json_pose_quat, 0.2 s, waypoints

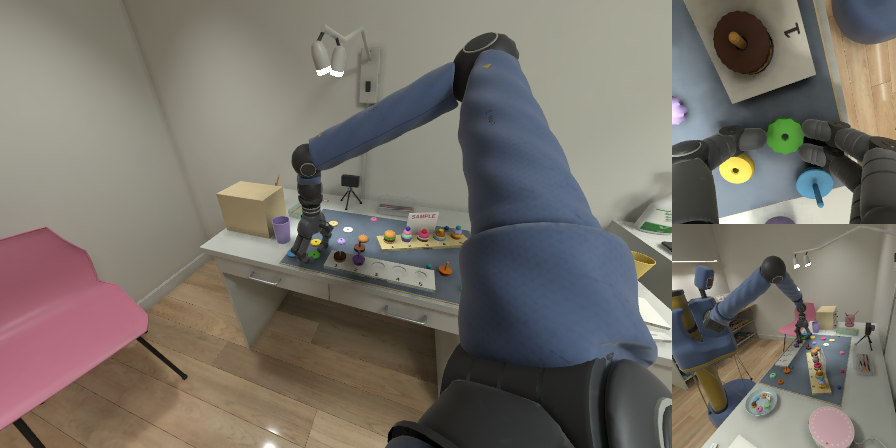R 687 -386 12, 0 0 -100, -21 98 0, 37, tips 0 -30 160, 15 29 161, -15 29 161. Base. Head -37 31. Camera 127 -60 535, 68 -52 -52, -60 -80 0
{"arm": {"position": [0.687, -0.386, 0.012], "rotation": [0.000, -0.106, 0.994, 0.000], "gripper": 0.037, "thumb": [0.000, -0.030, 0.160], "index": [0.015, 0.029, 0.161], "middle": [-0.015, 0.029, 0.161]}, "base": [0.000, 0.000, 0.000], "head": [-0.650, 0.540]}

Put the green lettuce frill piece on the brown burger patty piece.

{"arm": {"position": [0.687, -0.386, 0.013], "rotation": [0.001, -0.111, 0.994, 0.001], "gripper": 0.022, "thumb": [0.000, -0.028, 0.158], "index": [0.015, 0.027, 0.160], "middle": [-0.015, 0.027, 0.160]}, "head": [-0.647, 0.542]}
